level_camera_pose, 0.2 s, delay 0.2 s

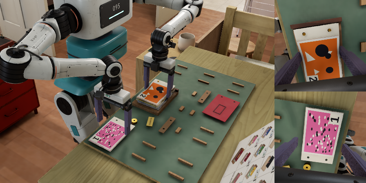R -80 784 872, 0 100 0, -84 0 54, 119. L 102 786 1104, 0 100 0, 84 0 -55, 102. Base. Camera 844, 1 58 81, 100 -1 0
R480696468500600500416500554119 L525696526500600500584500445102 B500500500

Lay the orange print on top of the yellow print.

L525696526500600500584500445117
